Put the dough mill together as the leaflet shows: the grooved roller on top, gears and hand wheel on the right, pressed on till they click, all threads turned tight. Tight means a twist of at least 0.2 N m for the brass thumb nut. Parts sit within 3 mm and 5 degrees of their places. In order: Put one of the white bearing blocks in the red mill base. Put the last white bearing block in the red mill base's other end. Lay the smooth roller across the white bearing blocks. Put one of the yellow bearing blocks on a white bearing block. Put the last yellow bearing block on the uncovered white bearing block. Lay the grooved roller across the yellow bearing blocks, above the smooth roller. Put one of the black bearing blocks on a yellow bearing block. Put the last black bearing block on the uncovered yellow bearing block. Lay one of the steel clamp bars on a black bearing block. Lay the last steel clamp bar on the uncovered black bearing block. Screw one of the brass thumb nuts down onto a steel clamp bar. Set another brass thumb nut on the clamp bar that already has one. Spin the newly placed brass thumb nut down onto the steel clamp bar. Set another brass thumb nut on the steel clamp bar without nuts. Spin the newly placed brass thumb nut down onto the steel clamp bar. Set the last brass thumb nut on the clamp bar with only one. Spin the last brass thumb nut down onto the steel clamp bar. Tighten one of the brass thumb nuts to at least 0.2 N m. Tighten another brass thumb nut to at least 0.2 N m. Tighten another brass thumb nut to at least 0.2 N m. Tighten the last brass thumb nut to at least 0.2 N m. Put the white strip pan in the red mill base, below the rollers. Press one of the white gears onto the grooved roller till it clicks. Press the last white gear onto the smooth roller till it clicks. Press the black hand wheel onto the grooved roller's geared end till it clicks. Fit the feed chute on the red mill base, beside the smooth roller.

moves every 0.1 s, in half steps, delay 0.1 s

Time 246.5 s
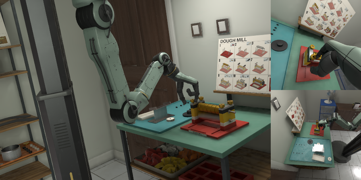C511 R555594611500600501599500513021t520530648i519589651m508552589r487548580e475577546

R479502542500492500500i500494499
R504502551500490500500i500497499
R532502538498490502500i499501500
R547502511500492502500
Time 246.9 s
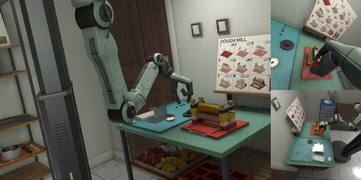C511 R550594618501600500598499519016t520530648i520578649m508552589r487548580e475577547

R544500483500492500500i499505501
R530500463500492500500i498507501
R513500451500494500500i498506501
R491500453500494500500i498500500
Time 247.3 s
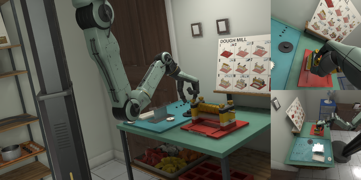C511 R559594616500600500596500527020t520530648i520586650m508552589r487548580e478577548

R470500464500494500500i499497499
R459502487500492500500i500495499
R458502513498492500500i500494499
R470500535500492500500i500493499
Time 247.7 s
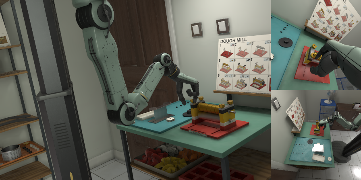C511 R553594610500600500595500531021t520530648i519588650m508552589r487548580e472578542

R492502553500488500500i500494499
R519504546498490502500
R540502523500490502500i499503501
R547500493502492500500i499503501
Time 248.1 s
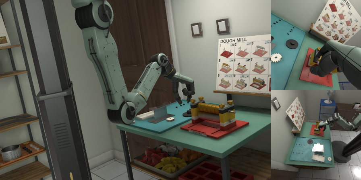C511 R553594619500600500593500537016t520530648i521578649m508552589r487548580e477577547

R540500470500492500500i499506501
R523500456498494500500i497507501
R502500450500494500500
R480500460500494500500
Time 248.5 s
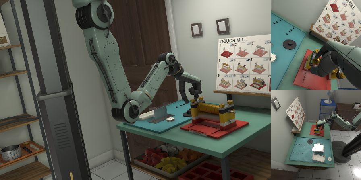C511 R559594615500600500590501543020t520530648i520587651m508552589r487548580e478577546

R460500477500492500500i500495499
R456500501500492500500i500495499
R463500528500492500500i500493499
R481502548500490500500i500495499
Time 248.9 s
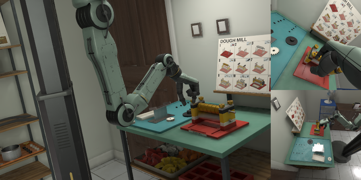C511 R552594609500600501588500548018t520530648i520581650m508552589r487548580e472578541

R513502548498490500500
R537502530500492502500i499501500
R546500503500492500500i499504501
R540500480500492500500i499505501
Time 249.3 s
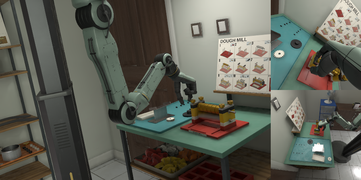C511 R555594618499600500584500554016t520530648i521577649m508552589r487548580e477577546

R530500461500494500500i498507501
R513500451500494500500i498501500
R489500453500494500500
R467500470500492500500i500495499
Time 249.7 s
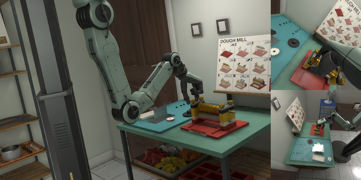C511 R560594611500600500581500559020t520530648i519587650m508552589r487548580e476577543

R456500495500492498500
R460500518500492500500i500493499
R473500543500490502500
R500502550500490502500
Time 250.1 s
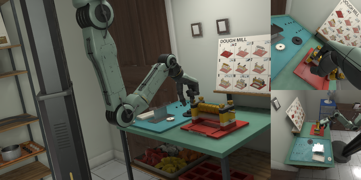C511 R553594609500600501578499562017t520530648i520580649m508552589r487548580e472578540

R528502537500492500500
R543500513500492500500i499504501
R546498489500492500500i498505501
R540498470500494498500i497507501
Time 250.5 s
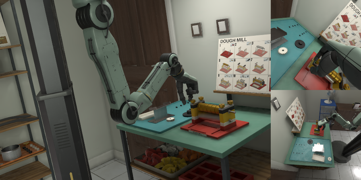C511 R556594617499600500573500569016t520530648i521578649m508552589r487548580e479577546

R523500454500494500500i498502500
R499500452500494500500i499498500
R474500463500492500500i499496499
R459500485500492500500i499496499
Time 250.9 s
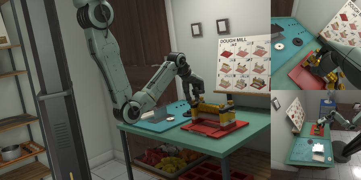C511 R560594608500600500569500572020t520530648i519586651m508552589r487548580e477577542

R456500511500492500500i500494499
R461502524500492500500i500495499
R480502520i499500500
Ri499501500
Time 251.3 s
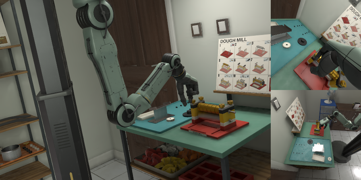C511 R552594609501600501566499575017t520530648i520580650m508552589r487548580e473578540

R502500498i500502500
hold
hold
hold
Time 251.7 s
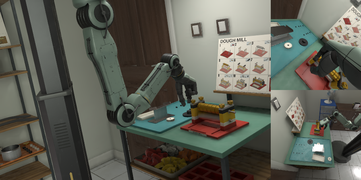C511 R552594610500600500565499576018t520530648i520582650m508553589r487548580e473578541

R506500521500496502500
R514500536500494502500
R529500531500494500500i499503501
R540500517500494498500
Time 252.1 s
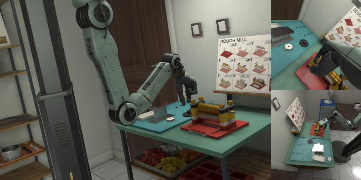C511 R553594614499600500563500577016t520530648i521578649m508552589r487548580e476577543

R545498495500494498500i498507502
R543498479500494498500i497508501
R527500477i498503500
Ri499499500
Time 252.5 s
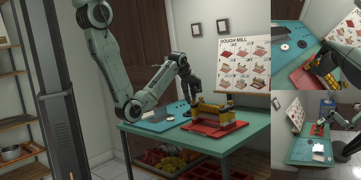C511 R561594615500600500559500581020t520530648i520586651m508552589r487548580e483576546

hold
Ri500498499
Ri500497499
Ri500496499
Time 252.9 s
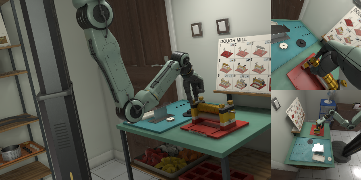C511 R562594613500600500559500581020t520530648i519586650m508552589r487548580e483576546

R500498498i500496499
R500486500i500495499
R500474500
R498470500i500495499
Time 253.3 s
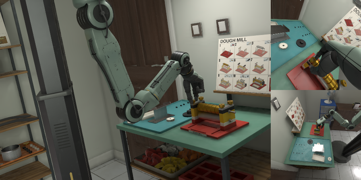C511 R562592613500600500559500581019t520530648i520583650m508552589r487548580e484576546

R500474500i500499500
R500486500i500501500
hold
hold
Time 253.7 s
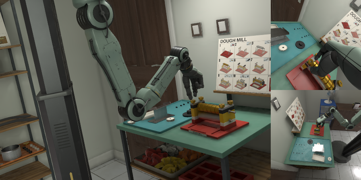C511 R562588613500600500559500581018t520530648i520582649m508552589r487548580e485576547

hold
Rt499496501i500507502m500500505
Rt499483502i502518503m499506526
Rt500468501i505529502m497533551
Rt500464498i509533498m497556551
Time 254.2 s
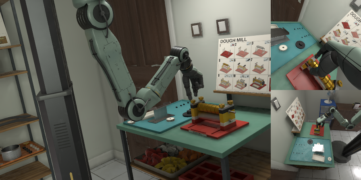C511 R562588613500600500559500581048t519513651i522601653m506560620r487548580e485576547

Rt501474497i507521498m499556531
Ri505513497m504537508
Rm503522501
hold
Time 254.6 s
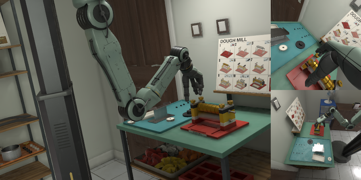C511 R562588613500600500559500581115t520487648i530623650m507619650r487548580e485576547

Rt500501500i501499500m501496500
R500496500t500505501i501495500m500490499
R500494500500498500500t500508501i501493500m500490500
R500494500500494500500t500510501i500494499m500492500
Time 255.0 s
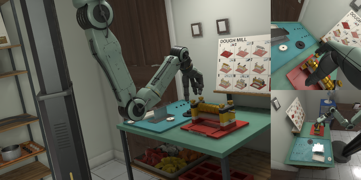C511 R562587613500600500558500581104t520492649i531616652m508615650r487548580e486576547

R502496502500494500500t499510500i500496498m500491500
R502498502500494500500t499510500i500495499m500490500
R500500502500492500500t500510500i500493500m500490500
R498500502500492500500t500511500i500491500m500489500
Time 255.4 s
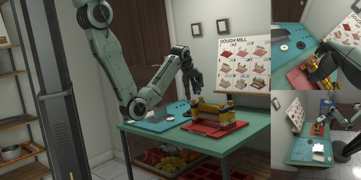C511 R562587614500600500555500584084t519504649i531609650m508604650r487548580e487575548

R500500502500492502500t500511500i500490500m500489500
R500500502500490502500t500510500i500490500m500489500
R500500502500488500500t500509500i500490500m500489500
R500500502500488500500t500509500i500490500m500495500
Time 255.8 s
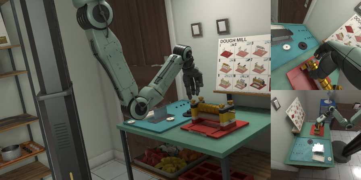C511 R562587614500600500547500588055t519518649i531595650m508588650r487548580e489575548

R500500502500488500500t500509500i500490500m500495500
R500500502500488500500t500509500i500494500m500496500
R500502502500486500500t500503500i500494500
R500502502500486500500t500504500
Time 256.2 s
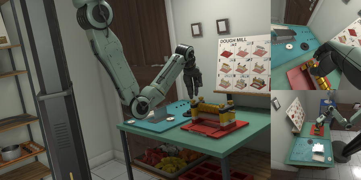C511 R561587615500600500540500592038t519527649i531586650m508583650r487548580e490574549

R500500504500486500500t500503499i500496499m500497499
R500500504500486500500t500501500i500499500m501500500
R500500504500486500500t500501500
R500500502500488500500m500501500
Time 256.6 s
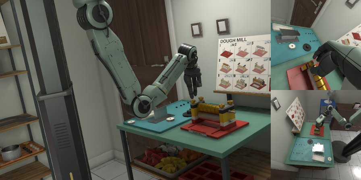C511 R561587615500600500528500596034t519530649i531582650m509582650r487548580e493574550

R500500502502488500500
R500502502500490500500
R500502502500490500500
R500502502500490500500
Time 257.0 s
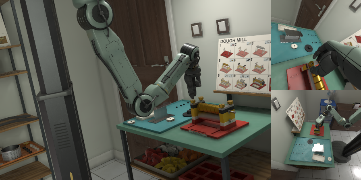C511 R561587616500600500520500598033t519530649i531582650m508582650r487548580e494573550

R500500502500492500500
R500500502500492500500
R500502500500494500500
R500504500500494502500
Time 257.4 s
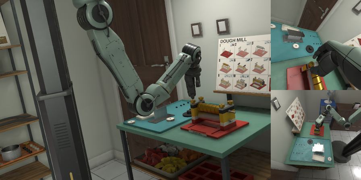C511 R561588616500600500514500599033t519530649i531582650m508582650r487548580e496573551

R500504502500494502500
R500504502
R500504500500498500500
hold
